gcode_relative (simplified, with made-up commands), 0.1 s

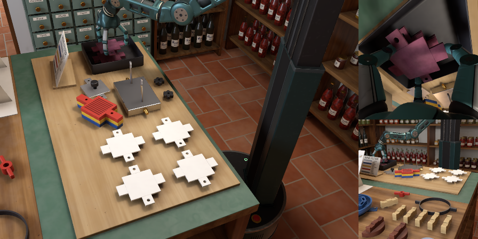R 638 -199 84, 0 0 -100, -81 59 0, 107, tips 0 -60 153, 58 33 152, -51 29 153. Base. Camera 363 1169 856, -3 -76 -65, -100 -1 6

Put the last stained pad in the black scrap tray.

G91 G1 X-0.1 Y0.0 Z-8.9 A0.0 B0.0 C-0.2 S92.0
